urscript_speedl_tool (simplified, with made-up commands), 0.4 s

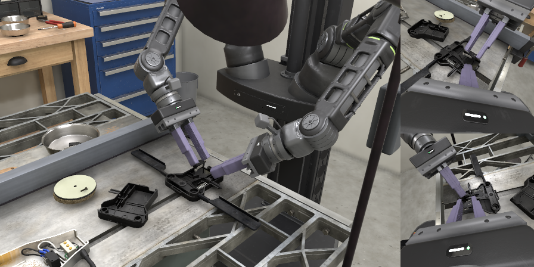R 6 518 849, 49 71 -51, -72 0 -70, 27. L 51 542 824, -79 57 24, 30 0 95, 0. Camera 567, 1 47 88, 100 -2 0

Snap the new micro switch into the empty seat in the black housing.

right: speedl(in_tool([0.002, -0.002, 0.001, 0.00, 0.00, 0.00]), a=5)
right: rq_move(255)
left: speedl(in_tool([0.000, 0.000, 0.000, 0.00, 0.00, 0.00]), a=5)
left: rq_move(255)
